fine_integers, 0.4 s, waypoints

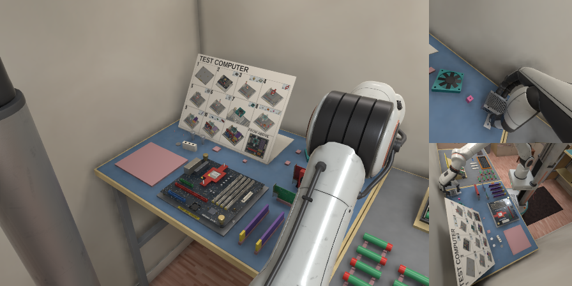R 800 266 33, 2 1 -100, 95 30 2, 59, tips 22 26 177, 34 107 178, 9 106 178, -14 57 94, -30 56 85. Base. Camera -50 -97 667, 49 67 -56, 79 -61 -4
79957,26550,3252,18528,25266,225,5938,2172,2566,17682,3400,10673,17805,915,10594,17823,-1413,5693,9387,-3046,5551,8478,0,0,0

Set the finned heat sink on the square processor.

80030,26712,2850,18620,25579,-372,5160,2175,2560,17687,3399,9889,17804,894,9829,17815,-1424,5701,9432,-3021,5585,8448,-11,12,-2
